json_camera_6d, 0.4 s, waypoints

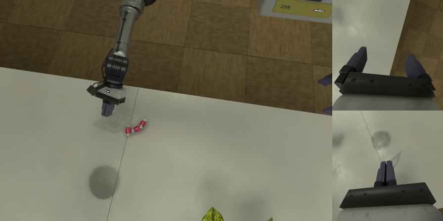R -215 6 1074, -26 92 31, -90 -34 26, 1. L 521 -46 954, -51 32 80, 8 -91 41, 94. Base. Camera 1160, 0 -43 -91
{"right": {"position": [-0.215, 0.006, 1.074], "rotation": [-0.343, 0.209, -0.916, -0.903, -0.340, 0.261], "gripper": 0.001}, "left": {"position": [0.521, -0.046, 0.954], "rotation": [-0.854, -0.271, -0.444, 0.075, -0.909, 0.410], "gripper": 0.094}, "base": [0.000, 0.000, 0.000]}

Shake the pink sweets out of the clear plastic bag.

{"right": {"position": [-0.233, 0.003, 1.063], "rotation": [-0.346, 0.188, -0.919, -0.903, -0.332, 0.272], "gripper": 0.000}, "left": {"position": [0.521, -0.046, 0.954], "rotation": [-0.854, -0.271, -0.444, 0.075, -0.909, 0.410], "gripper": 0.094}, "base": [0.000, 0.000, 0.000]}
